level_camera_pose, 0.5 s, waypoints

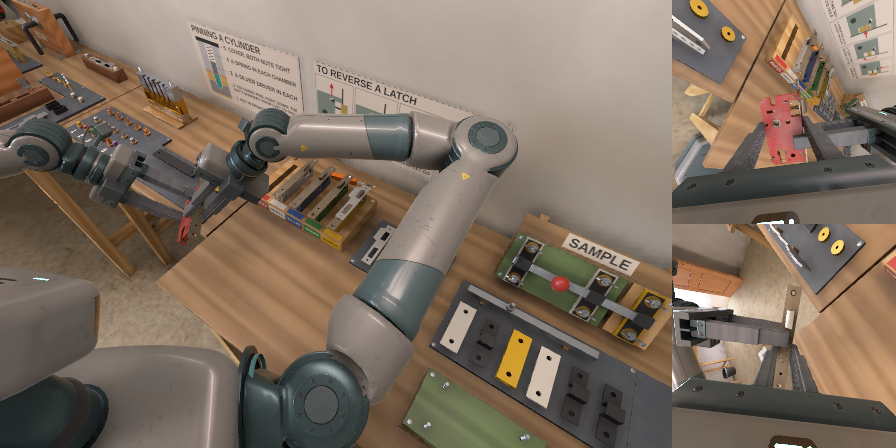R -294 529 454, -71 70 -6, 70 71 7, 22. L -320 540 479, 70 71 7, 71 -70 6, 69. Base. Camera 1537, -1 78 63, 100 1 0
R426632363429570494570571507022 L420635370570571507571430506069 B500500500

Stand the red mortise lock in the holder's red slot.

R426632363429570494570571507000 L420635370570571507571430506088
